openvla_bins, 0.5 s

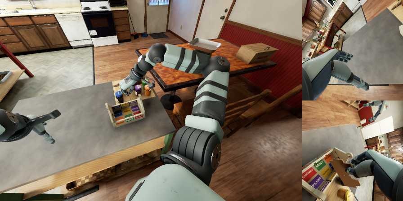R -124 -40 575, -10 46 88, -92 29 -26, 0, tips 13 33 105, 20 44 106, 6 44 105, -9 36 48. L -374 114 380, 0 67 74, 77 48 -43, 81, tips 13 10 103, 18 -89 104, 3 -89 105, -11 -90 102. Base. Head -50 48. Camera 639, 0 -67 -74

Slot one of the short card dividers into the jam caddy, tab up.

130 175 182 134 114 131 2 128 128 128 128 128 128 128 128 128 128 128 128 128 128 128 128 128 128 255 128 128 128 128 128 128 128 128 128 128 128 128 128 128 128 128 128
